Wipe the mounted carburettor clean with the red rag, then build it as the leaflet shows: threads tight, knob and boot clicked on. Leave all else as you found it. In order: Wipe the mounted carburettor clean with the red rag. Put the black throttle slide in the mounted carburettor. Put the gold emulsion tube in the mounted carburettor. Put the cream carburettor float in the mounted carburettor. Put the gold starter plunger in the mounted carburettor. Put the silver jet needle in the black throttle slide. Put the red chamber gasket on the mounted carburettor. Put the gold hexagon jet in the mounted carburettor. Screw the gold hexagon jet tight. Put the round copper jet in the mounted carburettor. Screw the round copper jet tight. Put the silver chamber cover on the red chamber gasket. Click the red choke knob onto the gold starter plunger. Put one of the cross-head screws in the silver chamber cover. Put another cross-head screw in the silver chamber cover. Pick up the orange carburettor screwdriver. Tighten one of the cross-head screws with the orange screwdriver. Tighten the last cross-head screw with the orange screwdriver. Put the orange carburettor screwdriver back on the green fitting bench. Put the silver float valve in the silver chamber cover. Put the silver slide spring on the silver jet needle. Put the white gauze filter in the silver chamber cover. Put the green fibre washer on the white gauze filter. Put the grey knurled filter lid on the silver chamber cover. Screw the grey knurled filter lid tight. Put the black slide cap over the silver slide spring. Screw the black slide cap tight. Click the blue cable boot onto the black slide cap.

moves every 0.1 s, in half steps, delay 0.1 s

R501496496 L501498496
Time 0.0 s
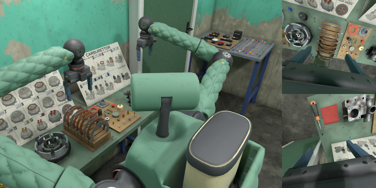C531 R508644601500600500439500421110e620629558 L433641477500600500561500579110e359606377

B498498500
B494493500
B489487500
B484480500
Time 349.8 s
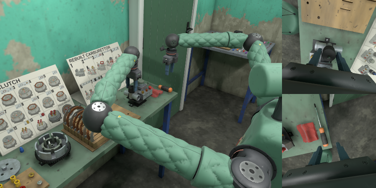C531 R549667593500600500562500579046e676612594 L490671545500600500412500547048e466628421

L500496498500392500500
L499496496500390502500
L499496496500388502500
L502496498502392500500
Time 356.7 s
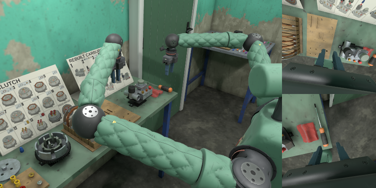C531 R549667593500600500562500579046e676612595 L464650525500600500564500577025e460624399

L416510429e485518448
L419510431e489512447
L417508431
L416508429
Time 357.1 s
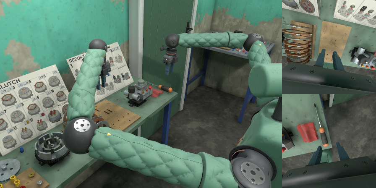C531 R549667593500600500562500579046e676612595 L446653510500600500564500577025e457626385

L416508429
L416508429
L419508431
L419508431
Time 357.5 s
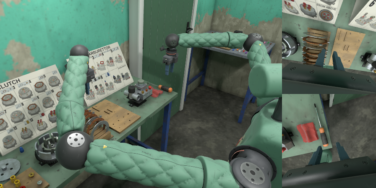C531 R549667593500600500562500579046e676612595 L428655495500600500564500577025e455630373

L419508431e497512472
L419510431e499510472
L419510431
L417510431
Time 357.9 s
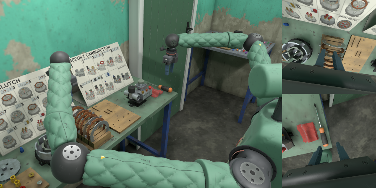C531 R549667593500600500562500579046e676612595 L410658480500600500564500577025e455632364

L417508431
L419508431
L418510429
L419510431
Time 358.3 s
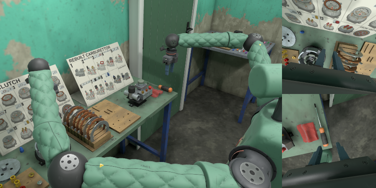C531 R549667593500600500562500579046e676612595 L392660465501600500564500577025e455634358

L419508431
L421512433e499504508
L427524434
L436540438
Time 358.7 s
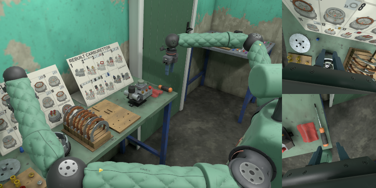C531 R549667592500600500562500579046e676612595 L374664450501600500564500577025e455635356

L465568453
L493586471
L505580485
L507554495
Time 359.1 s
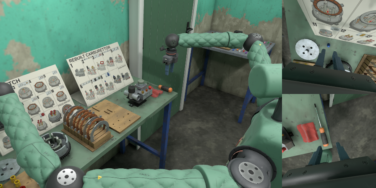C531 R549667592500600500562500579046e676612595 L368680442500600500564500577025e455643350

L506528499
hold
hold
hold
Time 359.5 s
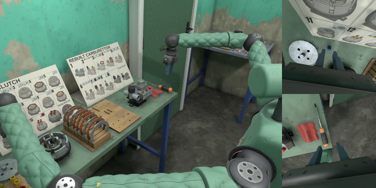C531 R549667592500600500562500579046e676612595 L368685441500600500564500577025e455645349

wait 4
L502496502
hold
hold
hold
